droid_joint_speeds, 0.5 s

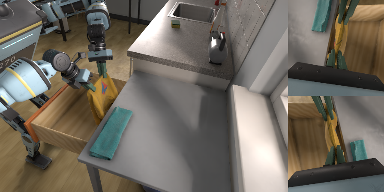R joints 119 33 -79 106 -102 70 -20, 558 -42 904, 31 42 -85, 94 -1 34, 7. L joints 145 35 -112 107 -85 46 -23, 559 66 903, 31 -43 -85, -94 0 -34, 8. Torso joints 314. Base. Camera 931 -570 1437, -17 72 -67, 95 30 8

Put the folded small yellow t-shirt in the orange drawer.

[-0.04, 0.00, -0.02, -0.02, -0.04, -0.04, -0.02, 0.94, -0.05, -0.01, -0.02, -0.01, -0.05, -0.03, 0.01, 0.93, 0.000, 0.000, 0.000, 0.000]
